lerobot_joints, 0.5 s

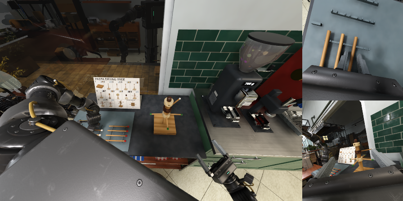R joints 22 55 -89 117 36 25 -144, 373 -130 1092, 48 84 24, 87 -50 0, 110. L joints 58 69 -124 92 -46 -29 52, 219 632 834, -19 38 -91, 90 44 0, 28. Torso joints 917. Base. Camera 120 37 1610, 58 31 -75, 47 -88 0
{"right_j1.pos": 22.2, "right_j2.pos": 54.6, "right_j3.pos": -88.8, "right_j4.pos": 116.6, "right_j5.pos": 35.6, "right_j6.pos": 25.3, "right_j7.pos": -144.1, "right_grip.pos": 100, "left_j1.pos": 57.9, "left_j2.pos": 69.4, "left_j3.pos": -123.6, "left_j4.pos": 91.8, "left_j5.pos": -46.0, "left_j6.pos": -29.1, "left_j7.pos": 51.6, "left_grip.pos": 25, "t1.pos": 917.0, "forward.pos": 0.0, "left.pos": 0.0, "turn_left.pos": 0.0}

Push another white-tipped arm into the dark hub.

{"right_j1.pos": 22.2, "right_j2.pos": 54.6, "right_j3.pos": -88.8, "right_j4.pos": 116.6, "right_j5.pos": 35.6, "right_j6.pos": 25.3, "right_j7.pos": -144.1, "right_grip.pos": 100, "left_j1.pos": 56.9, "left_j2.pos": 68.5, "left_j3.pos": -123.5, "left_j4.pos": 90.5, "left_j5.pos": -45.1, "left_j6.pos": -28.7, "left_j7.pos": 51.5, "left_grip.pos": 0, "t1.pos": 917.0, "forward.pos": 0.0, "left.pos": 0.3, "turn_left.pos": 0.0}
